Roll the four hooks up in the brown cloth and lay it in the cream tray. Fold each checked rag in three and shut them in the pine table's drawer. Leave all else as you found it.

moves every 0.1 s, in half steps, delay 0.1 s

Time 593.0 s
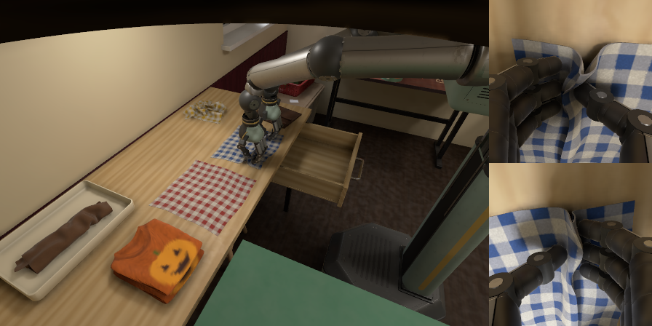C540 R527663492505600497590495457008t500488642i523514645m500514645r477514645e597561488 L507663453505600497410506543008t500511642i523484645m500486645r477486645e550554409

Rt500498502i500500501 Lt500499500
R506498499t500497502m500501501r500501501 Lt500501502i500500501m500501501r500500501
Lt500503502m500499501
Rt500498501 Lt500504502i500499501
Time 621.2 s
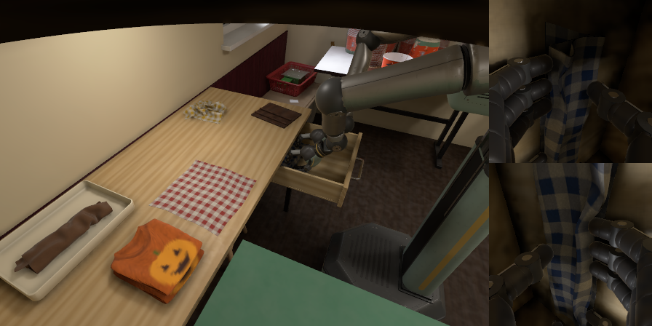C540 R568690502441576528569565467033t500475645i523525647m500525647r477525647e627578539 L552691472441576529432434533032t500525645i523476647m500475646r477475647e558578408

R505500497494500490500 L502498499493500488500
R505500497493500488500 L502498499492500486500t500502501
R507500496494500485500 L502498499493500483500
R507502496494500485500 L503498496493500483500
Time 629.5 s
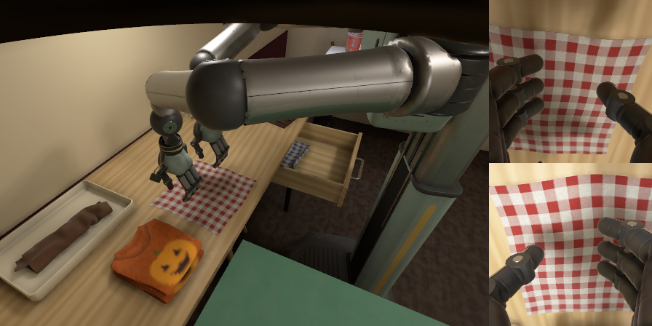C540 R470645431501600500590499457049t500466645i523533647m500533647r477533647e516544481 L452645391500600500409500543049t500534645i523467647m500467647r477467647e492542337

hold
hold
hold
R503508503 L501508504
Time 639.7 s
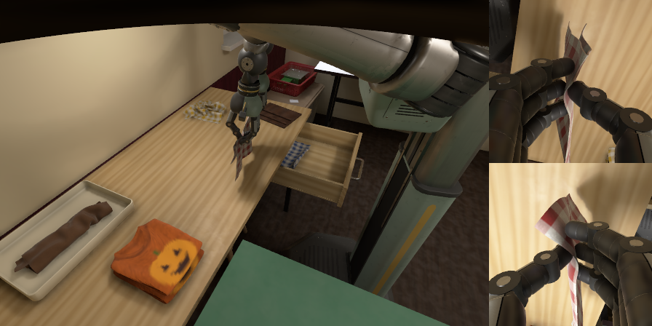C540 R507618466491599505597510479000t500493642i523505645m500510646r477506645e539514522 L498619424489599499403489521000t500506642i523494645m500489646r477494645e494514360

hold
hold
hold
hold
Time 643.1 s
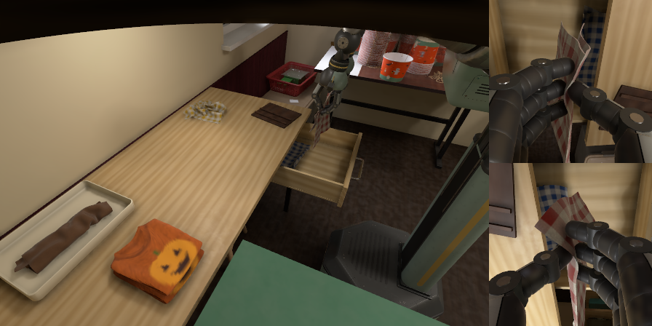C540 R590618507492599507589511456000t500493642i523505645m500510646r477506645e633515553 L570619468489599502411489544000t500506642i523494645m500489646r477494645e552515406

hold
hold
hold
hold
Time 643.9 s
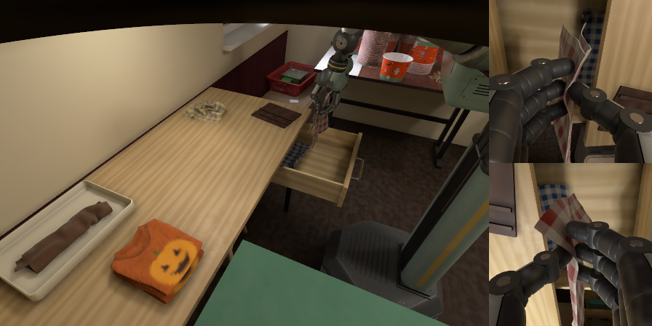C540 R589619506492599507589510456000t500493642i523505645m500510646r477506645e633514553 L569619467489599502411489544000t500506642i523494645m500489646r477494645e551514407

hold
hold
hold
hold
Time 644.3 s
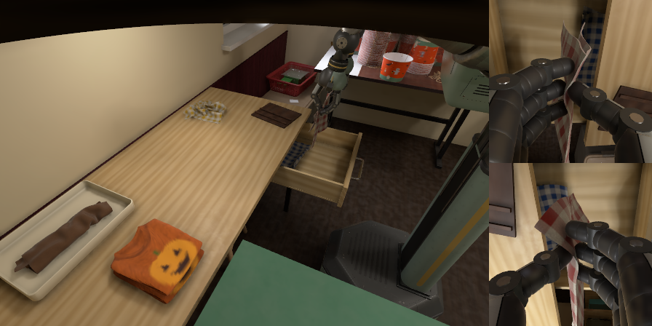C540 R589618506492599507589510457000t500493642i523505645m500510646r477506645e633514553 L570619468489599502411489544000t500506642i523494645m500489646r477494645e552514407

R499498498
hold
L501500497
hold
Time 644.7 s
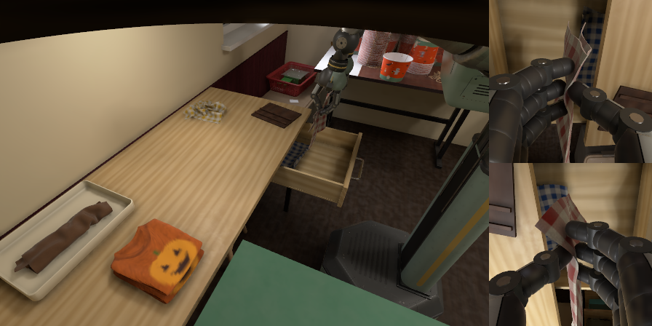C540 R589618506492599507589510456000t500493642i523505645m500510646r477506645e633514553 L570619468489599502411489544000t500506642i523494645m500489646r477494645e552514407

hold
hold
hold
hold
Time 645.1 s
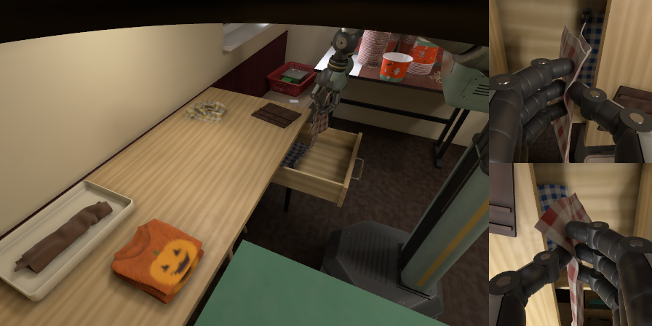C540 R589618506492599507589510456000t500493642i523505645m500510646r477506645e633514553 L570619468489599502411489544000t500506642i523494645m500489646r477494645e552514407

hold
hold
hold
hold
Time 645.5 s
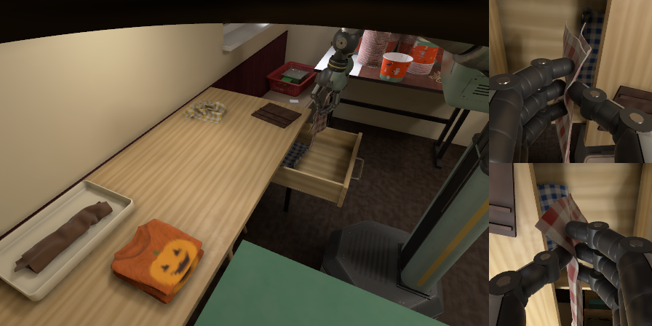C540 R589618506492599507589510456000t500493642i523505645m500510646r477506645e633514553 L570619468489599502411489544000t500506642i523494645m500489646r477494645e552514407

hold
hold
hold
hold
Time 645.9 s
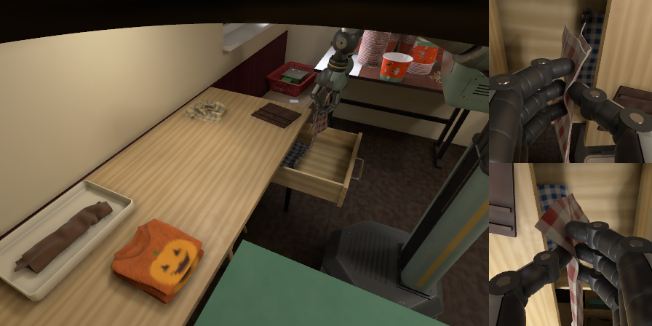C540 R589618506492599507589510456000t500493642i523505645m500510646r477506645e633514553 L570619468489599502411489544000t500506642i523494645m500489646r477494645e552514407

hold
hold
hold
hold
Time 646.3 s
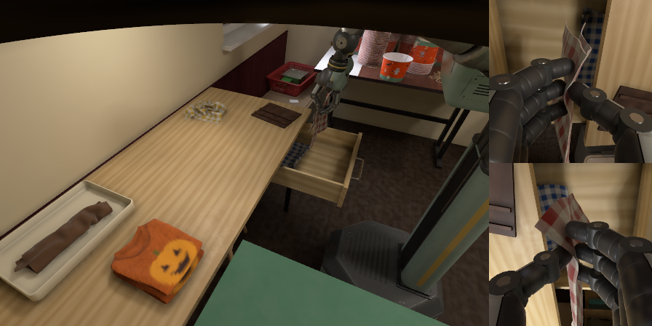C540 R589618506492599507589510456000t500493642i523505645m500510646r477506645e633514553 L570619468489599502411489544000t500506642i523494645m500489646r477494645e552514407

R506508494501500502500 L510508492501500502500
R515516490 L518518488
R523522487503500501500 L524526485499500503500
R526526485504500503500 L527528483499500503500
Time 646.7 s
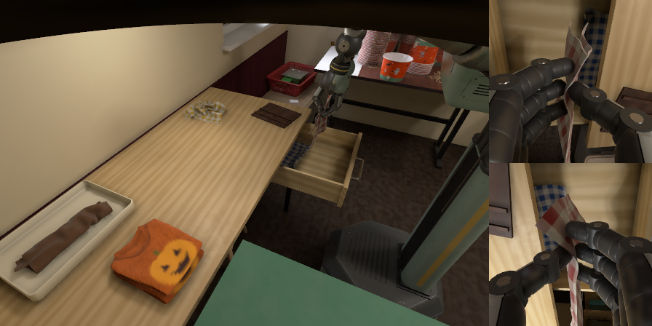C540 R592621505491599508589511457000t500493642i523505645m500510646r477506645e632516553 L572622466488599502411488544000t500506642i523494645m500489646r477494645e551516408

R530532484 L531532481501500502500
R530532484502498503500 L531534481501500502500
R531534483 L530536479500500504500
R531536483503500501500 L533538477
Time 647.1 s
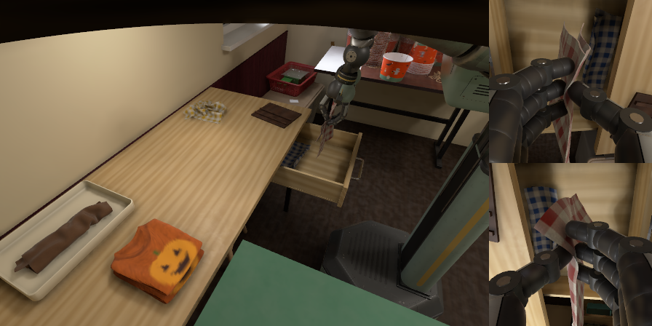C540 R597628502489599510590514458000t500493642i523505645m500510646r477506645e630519553 L578628463486599503411486544000t500506642i523494645m500489646r477494645e551520410

R530536484504500503500 L532538480499500503500i500501500
R530536484 L531538481
R530536484502500503500e481526490 L531538481499500503500
R531538485502500503500e479528487 L531538481502500503500
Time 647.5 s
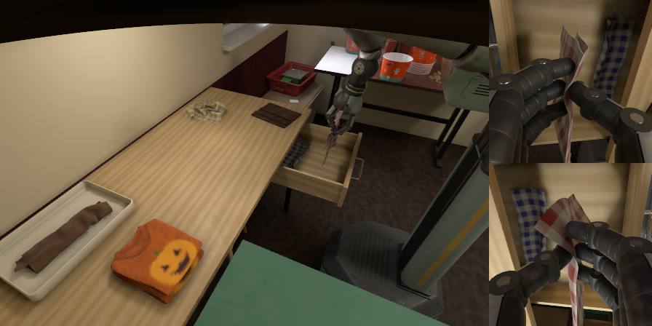C540 R604636499488599511589516458000t500493642i523505645m500510646r477506645e626525551 L584636460484599503411484544000t500506642i523495645m500489646r477494645e552525415

R532540484 L533540482502500503500
R534540483502500503500 L533542482502500503500e509532529
R531540485 L530542484e511530528
R526540485502500503500 L527540483500500504500e513534527
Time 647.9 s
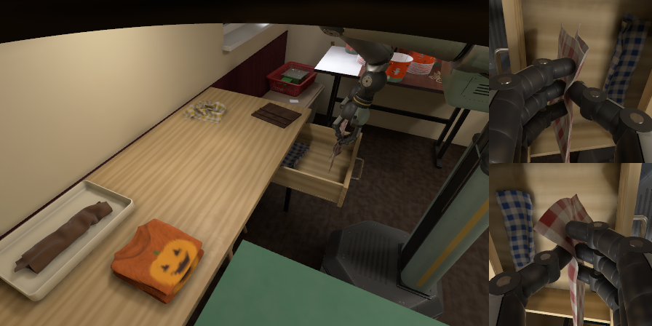C540 R610644496485598512589518458000t500493643i523505645m500510646r477506645e621532548 L591645456481598504412481543000t500506642i523495645m500489646r477494645e554532421

R521538488502500503500 L522538486
R514532492502500503500 L515532490501500502500
R505526497 L504528495501500502500
R497524502501500502500 L496526497501500502500
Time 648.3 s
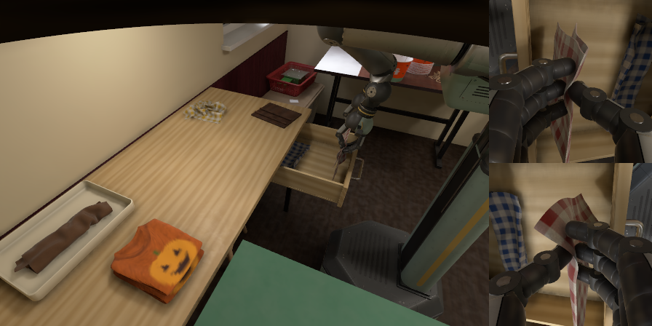C540 R614652494483598513589521459000t500493643i523505645m500510646r477506645e617542545 L594653455479598505412479543000t500506642i523495645m500489646r477494645e556540426

R490520506501500502500 L490520503501500502500
R483518507e515522510 L484518504
R480518509503500501500e520534519 L479518507501500502500
R478518510 L479518507
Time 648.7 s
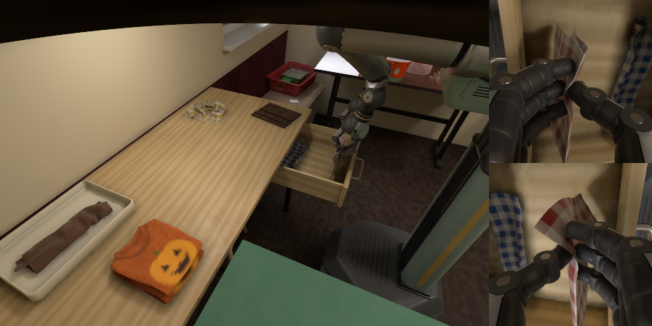C540 R611656495483598514589521459000t500493643i523505645m500510646r477506645e619545546 L592657456478597505412478543000t500506642i523495645m500489646r477494645e556542426

R479518512502500503500 L477518508501500502500
R476518511 L477520508500500504500
R475516512502500503500 L475518509
R473516513502500503500 L472518511501500502500
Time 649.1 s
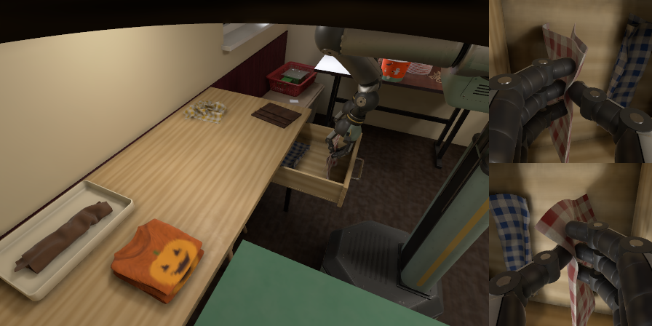C540 R606660498481597515588523459000t500493643i523505645m500510646r477506645e622549548 L587661458476597506413476543000t500506642i523495645m500489646r477494645e555544425

R469518515502500503500 L469518510502500503500
R469518515502500503500e515520510 L471518509
R471518514502500503500e519528514 L470518512502500503500
R471520514502500503500e517526511 L470520512502500503500e493522488
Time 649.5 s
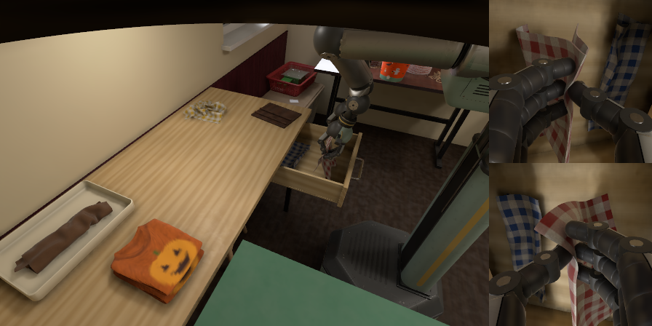C540 R599664501479597516588526460000t500493643i523505645m500510646r477506645e623552550 L580665461475596507413474543000t500506642i523495645m500489646r477494645e554546423

R471520514502500503500e509516504 L470520512502500503500e490534478
R469520515502500503500e504510503 L470520512
R475518512502500503500e503510501 L473520508502502503500
R478516510e499506498 L478516505
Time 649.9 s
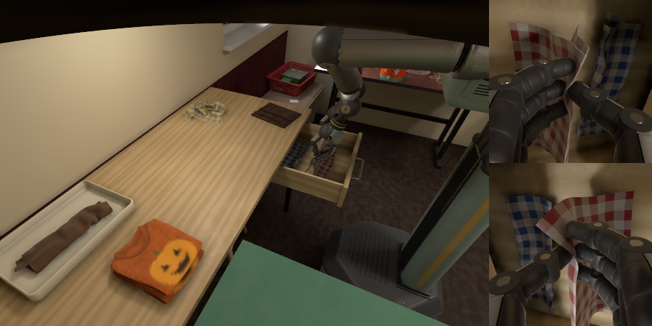C540 R593668504477596517587528460000t500493643i523505645m500510646r477506645e625556551 L573669465473596508414472542000t500506642i523495645m500489646r477494645e553551420

R487508505e499504498 L488508502
R495502503501500502500e500502500
hold
hold
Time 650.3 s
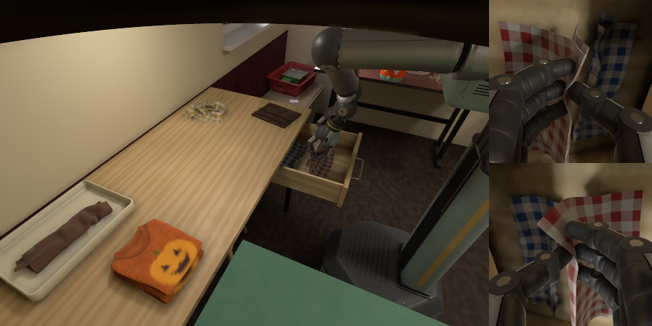C540 R591670505476596517587529460000t500493643i523505645m500510646r477506645e625557551 L571671466472596509414471543000t500506642i523495645m500489646r477494645e553552420

hold
hold
hold
hold
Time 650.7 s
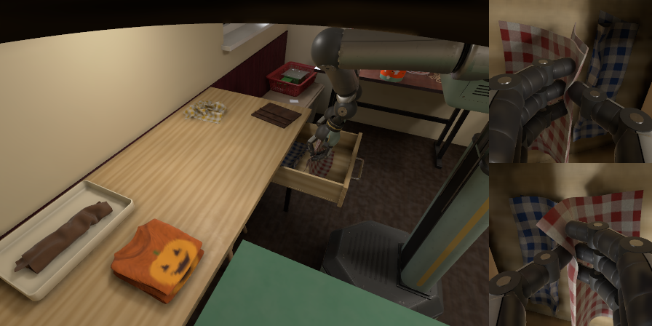C540 R591670505476596517587529460000t500493643i523505645m500510646r477506645e625557551 L571671466472596509414471543000t500506642i523495645m500489646r477494645e553552420

hold
hold
hold
hold
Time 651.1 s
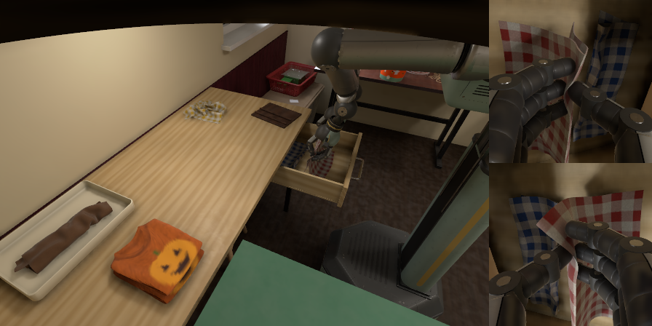C540 R591670505476596517587529460000t500493643i523505645m500510646r477506645e625557551 L571671466472596509414471543000t500506642i523495645m500489646r477494645e553552420

hold
hold
hold
hold
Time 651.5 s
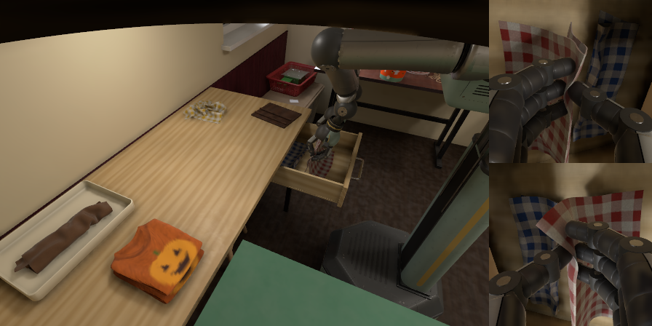C540 R591670505476596517587529460000t500493643i523505645m500510646r477506645e625557551 L571671466472596509414471543000t500506642i523495645m500489646r477494645e553552420

hold
hold
hold
R492504502501500502500 L491506500499500503500e499514494
R483512507 L482514505e499524489
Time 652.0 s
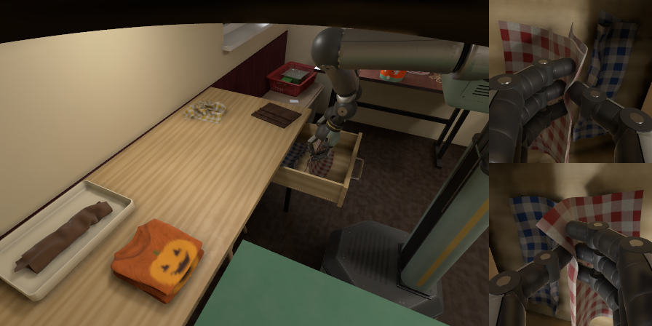C540 R590670505476596517587529460000t500493643i523505645m500510646r477506645e625557551 L571671466472595509415471543000t500506642i523495645m500489646r477494645e553552420

R478516510502500503500 L479518507501500502500e497530483
R476518511 L477520508e499526487
R478518510 L479518507502500503500
R482516508501500502500 L482516505
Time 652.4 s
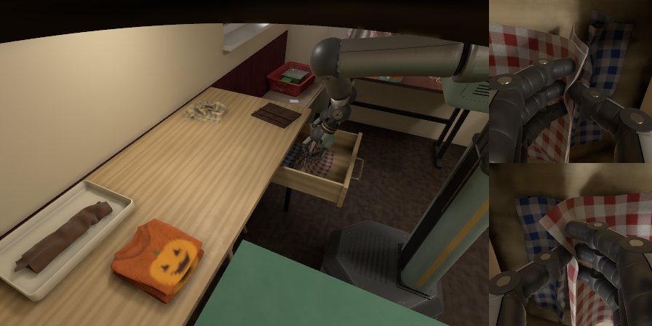C540 R586674508474595518587531461000t500493643i523505645m500510646r477506645e625558550 L566675468470595509415469543000t500506642i523495645m500489646r477494645e553557417

R486514508502500503500 L484516504
R488512507 L489514504501500502500
R492508502 L493508499
hold
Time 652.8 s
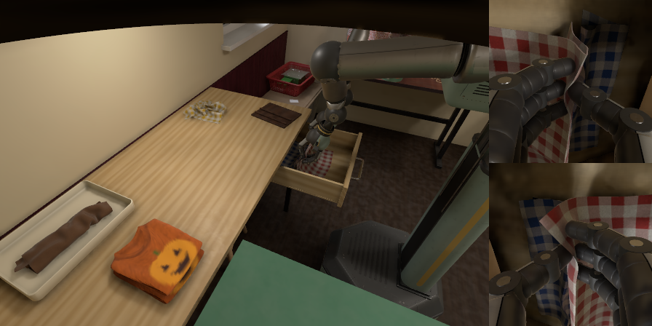C540 R583677509473595518586532461000t500493643i523505645m500510646r477506645e625560549 L563678470469594510415468542000t500506642i523495645m500489646r477494645e553559417

hold
R500498500 L501500497
hold
hold
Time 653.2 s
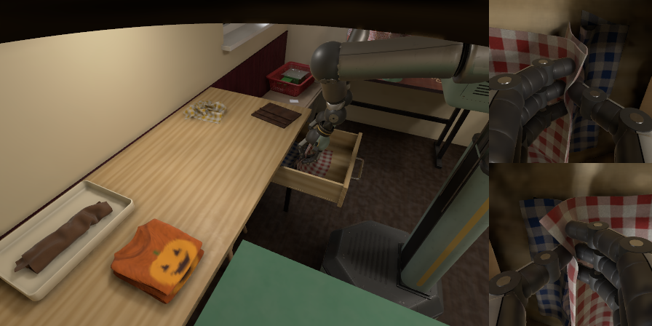C540 R582677509473595518586532461000t500493643i523505645m500510646r477506645e625560549 L563678470469594510416467542000t500506642i523495645m500489646r477494645e553560417

hold
hold
hold
hold
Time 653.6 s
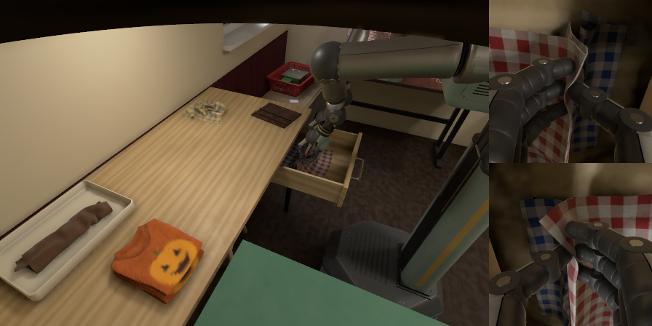C540 R582677509473595518586532461000t500493643i523505645m500510646r477506645e625560549 L563678470469594510415467542000t500506642i523495645m500489646r477494645e553560417

hold
hold
R509502495501502502500 L508502493
R516504491 L517504489501500502500
R524504489502500503500 L524504486
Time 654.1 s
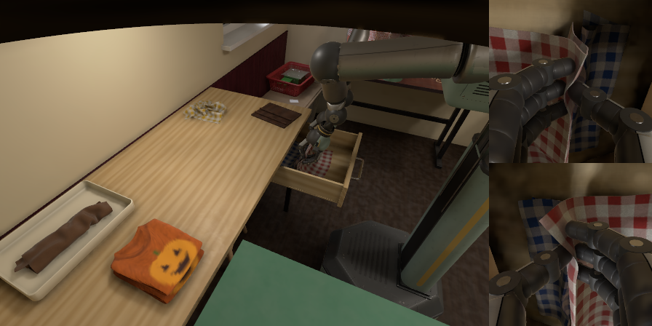C540 R584677509473594518586533461000t500493643i523505645m500510646r477506645e625561549 L564678469468594510416467542000t500506642i523495645m500489646r477494645e553560417

R525504488e512518505 L524506486502500503500
R525506488502500503500e517526506 L526508485
R525510488502500503500e516528505 L526510485500500504500e505526497
R524510486502500503500e511524499 L524510485501500506500e506536490
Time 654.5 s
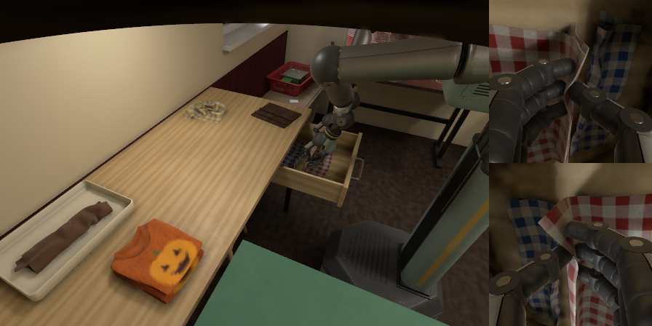C540 R589679506470594519585535461000t500493643i523505645m500510646r477506645e627564550 L569679467467594511416465542000t500506642i523495645m500489646r477494645e554562418

R524512486503500505500 L525514484e507534492
R523514487503500505500 L526516485502500503500
R524518486503500505500 L526518485503500505500
R523520487503500505500e515530498 L524520486
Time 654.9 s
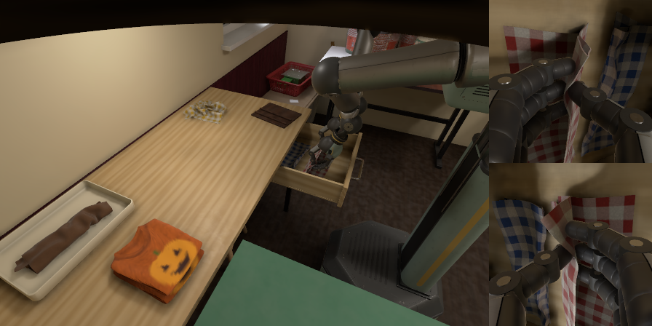C540 R594682504468592521584538462000t500493643i523505645m500510646r477506645e629569550 L575682464463592513417462541000t500506642i523495645m500489646r477494645e556569417

R523520487502500503500e524534503 L523522487500500504500
R520520491502500503500e518526499 L519520489e512526500
R517520493 L519520489502502503500e509530491
R512520493502500503500 L513520490e506528485
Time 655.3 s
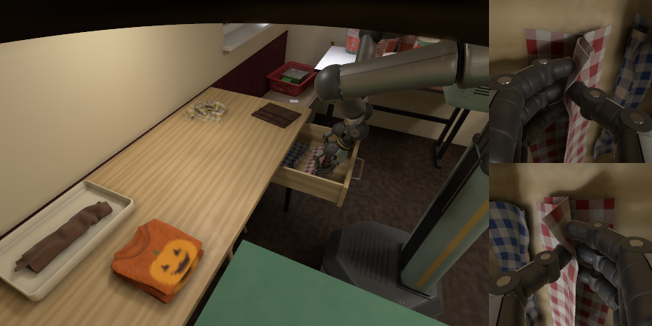C540 R598686502465591522583541463000t500493643i523505645m500510646r477506645e633575550 L579687462461591513419459541000t500506642i523495645m500489646r477494645e559574418

R510518492 L510520490501500502500e507526487
R508516493e505514497 L507516492e507520492
R507516496e512516500 L506514494
R505514497e513514502 L505512497
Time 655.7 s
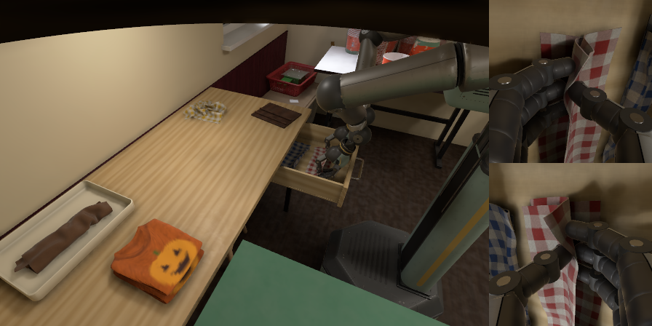C540 R600690500464591523583542463000t500493643i523505645m500510646r477506645e633578549 L581691461460590514419458541000t500506642i523495645m500489646r477494645e560579416

R503510498e512512500 L505512497
R502506499
hold
hold
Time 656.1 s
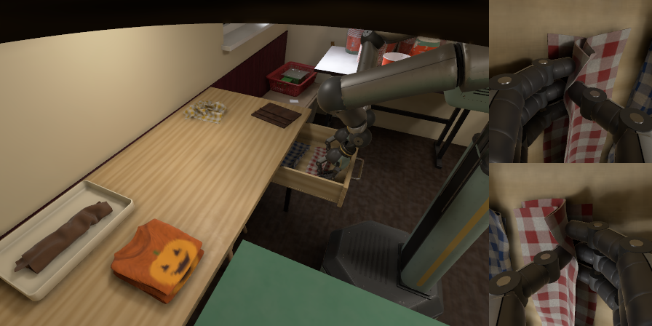C540 R601692500464591523583542463000t500493643i523505645m500510646r477506645e636580549 L582693461460591514419458541000t500506642i523495645m500489646r477494645e561581416

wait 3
R499498498499500498500 L501498497499500498500
Rt500503499i500501500m500496499r500500501 Lt500497499i500499500m500505499r500501500
R501498497498502497500t500497501i500505501m500499500r500504501 L503498496498498497500t500503501i500495501m500501500r500496501
R503498498t500494502i500507501m500501500r500505501 L504498495497498495500t500506502i500493501m500499500r500495501
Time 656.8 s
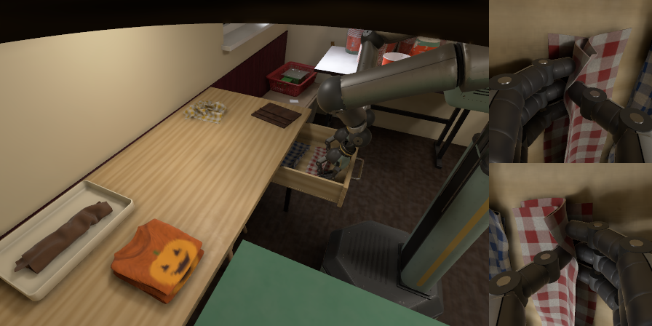C540 R601692500465591522583541463000t500493643i523505645m500510646r477506645e636580549 L582693461461591514419459542000t500507642i523495645m500489646r477494645e561580416

R505498497498500497500t500490502i500510502m500505500r500509501 Lt500511502i500491501m500495500r500491501
R504498495497500495500t500494502i500504501m500502500r500504501 L503498498498500497500t500507502i500496501m500498500r500496501
R504498495496500493500t500494501i500505501m500505500r500505500 L507498496498500492500t500507501i500495501m500496500r500495501
R508500498495500491500i500502500m500502500r500502500 L506498494497500490500t500503500r500498500
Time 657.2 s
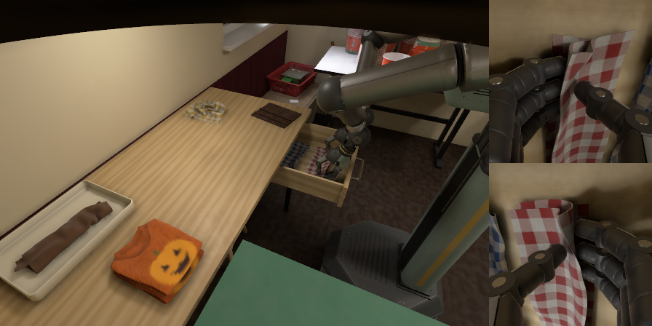C540 R602692500468592520584538462009t500486644i523513646m500513646r477513646e637580549 L582693460463592512417462542010t500514644i523487646m500487646r477487646e560580415

R508500498495502491500t500495500i500505500m500505500r500504500 L508500493497500490500t500505500i500495500m500495500r500496500
R510498497495502491500t500498500i500502500m500501500r500502500 L508500493497500490500t500502500i500498500m500498500r500498500
R511500499495500491500t500496500i500504500m500504500r500504500 L507498492499500489500t500504500i500496500m500496500r500496500
R508500498493500492500 L507498492499500489500
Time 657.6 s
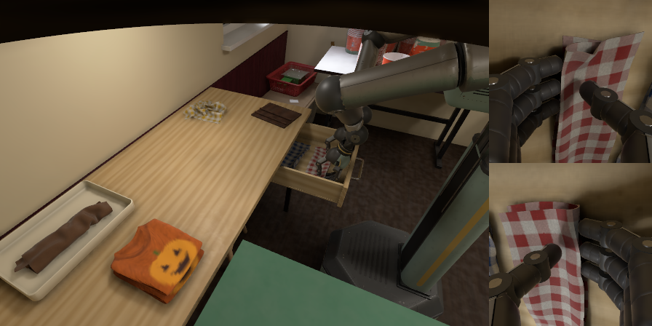C540 R604692500474595517586531460017t500482645i523517646m500517646r477516646e637580550 L584693459470595509415469542017t500518645i523483646m500483646r477484646e559579413

R510500497492500490500 L507500492496500489500i500498500
R511498499494500490500 L507500492496500489500
R510498501495500491500 L504500491497500490500
R510500501495500491500 L504500491497500490500
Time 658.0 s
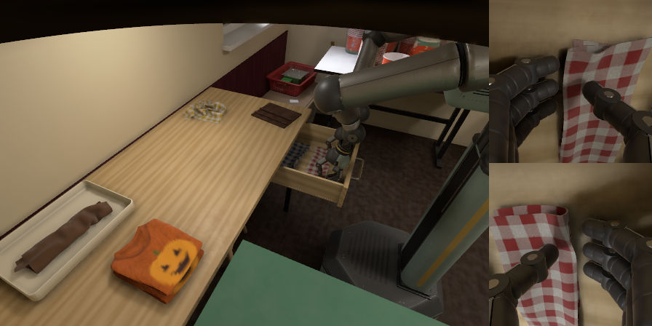C540 R606692499481597512588523459022t500480645i523519646m500519646r477519646e638579551 L585693457478597507413477543022t500521645i523481647m500481646r477481646e557578410

R507500501493500492500 L504500491497500490500
R506498499493500492500 L503498494497500490500
R504498500 L503498496
R502498499499500498500
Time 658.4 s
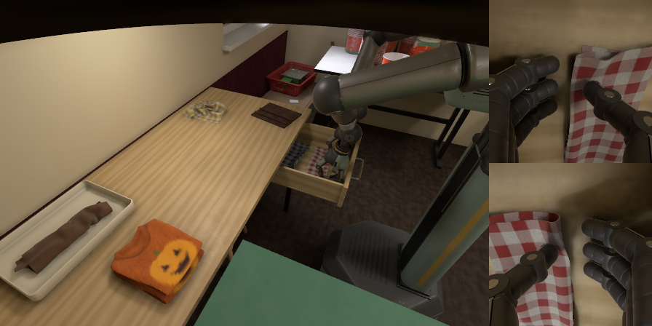C540 R607692500487599508589515458022t500479645i523519646m500519646r477519646e639578552 L586693456486599505411485543022t500521645i523481646m500481646r477481646e556577408

L503500496
hold
hold
hold
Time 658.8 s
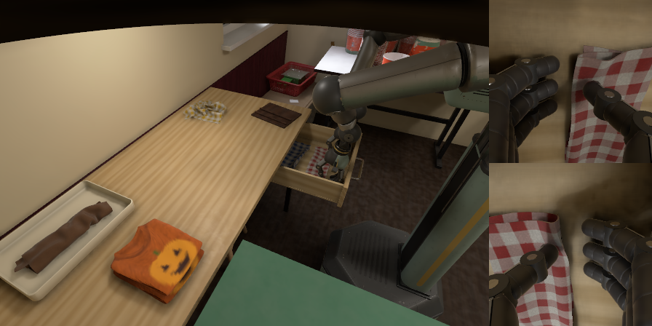C540 R608692500488599507589514458022t500479645i523519646m500519646r477519646e639578553 L586693456486599505411486543022t500521645i523481646m500481646r477481646e556577408

R501500497 L501500497
L500500496
R501500497
hold
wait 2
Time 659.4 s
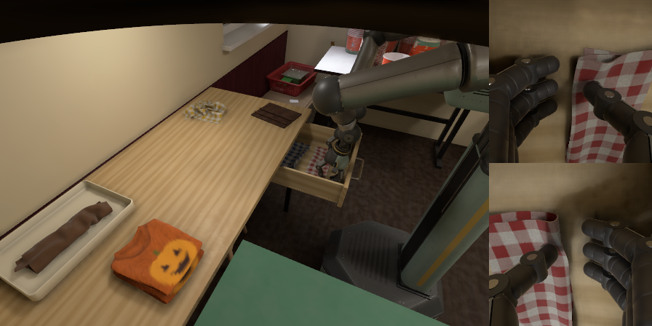C540 R607692500488599507589514458022t500479645i523519646m500519646r477519646e639578552 L586693455486599505411486543022t500521645i523481646m500481646r477481646e556577408

R500488500t500499500i500501500m500501500r500501500 L500490500t500501500i500499500m500499500r500499500
R497478499t500498500i500502500m500502500r500502500 L498478501t500502500i500498500m500498500r500498500
R497470499 L497470499
R498466501 L497466499t500502500i500498500m500498500r500498500
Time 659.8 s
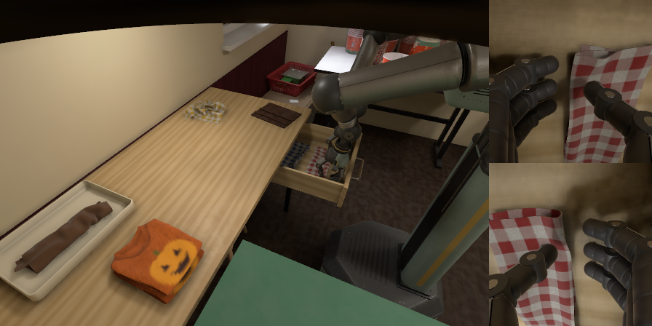C540 R607690500488599507589514458024t500478645i523520646m500520646r477520646e639577553 L586690456486599505411485543024t500522645i523480647m500480646r477480646e555576407

R494458501499502498500t500497500i500503500m500503500r500503500 L494458501499498498500t500503500i500497500m500497500r500497500
R490452503t500498500i500502500m500502500r500502500 L491450505501500497500t500502500m500498500r500498500e485464497
R487444505499500498500t500495500i500505500m500504500r500505500 L485442506t500504500i500495500m500496500r500496500
R482440508t500498500i500501500m500501500r500501500e491458512 L483438507501500497500t500502500i500498500m500498500r500498500
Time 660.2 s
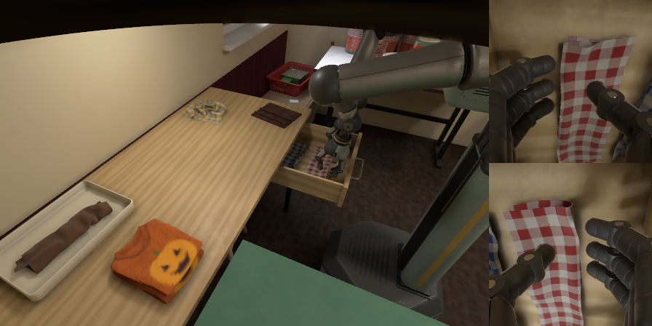C540 R605680501488599507589514457029t500476645i523522647m500523646r477523647e638572555 L584681456487599505411486543029t500524645i523477647m500477646r477477647e552570407

R478436510497500499500t500496500i500504500m500504500r500504500e493454513 L480434509t500505500i500495500m500496500r500495500
R476436511t500498500i500501500m500501500r500501500 L475434509t500502500i500499500m500499500r500499500
R473436513496500497500t500495500i500505500m500505500r500505500 L472434511500500496500t500505500i500496500m500496500r500496500
R465434515494500497500t500499500i500501500m500501500r500501500 L466432517501500493500t500502500i500499500m500498500r500499500
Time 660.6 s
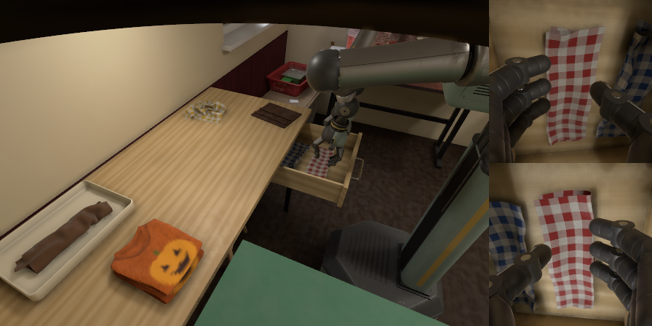C540 R600666503489599505589512457035t500473645i523526647m500525647r477526647e638563558 L579667459489599506411488543036t500528645i523474647m500474646r477474647e549560405

R459432516493500495500t500496500i500504500m500504500r500504500 L461432520499500494500t500505500i500495500m500495500r500495500
R454434521494500497500t500499500i500501500m500501500r500501500 L455434522499500494500t500501500i500499500m500498500r500498500
R451444523494500497500t500495500i500504500m500505500r500504500 L452444524501500493500t500504500i500495500m500496500r500495500
R450458521494500497500t500495500i500505500m500505500r500505500 L451458523501500493500t500504500m500496500
